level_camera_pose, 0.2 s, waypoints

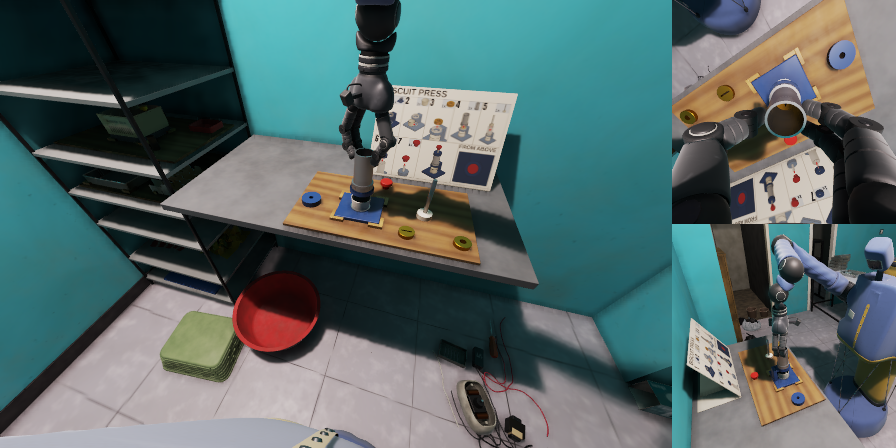R 73 277 563, 0 100 0, -64 0 76, 41, tips 0 -32 176, 15 31 178, -15 31 178. Base. Camera 470, 0 68 74, 100 0 0
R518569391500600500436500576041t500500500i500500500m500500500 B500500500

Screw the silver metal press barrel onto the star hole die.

R518570390500600500459500591040t500499500i500501500m500501500
